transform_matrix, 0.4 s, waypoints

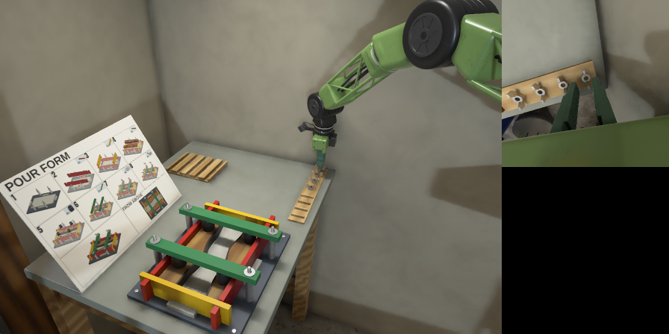R 1073 -364 38, 6 -12 -99, 44 -89 14, 24. Base. Camera 417 516 663, 66 -55 -51, -65 -76 0
matrix: 0.895 0.443 0.060 1.073 0.447 -0.886 -0.124 -0.364 -0.002 0.138 -0.990 0.038; gripper: 0.024
base: 0.000 0.000 0.000

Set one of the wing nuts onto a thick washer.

matrix: 0.894 0.444 0.062 1.076 0.448 -0.885 -0.125 -0.368 -0.001 0.139 -0.990 0.012
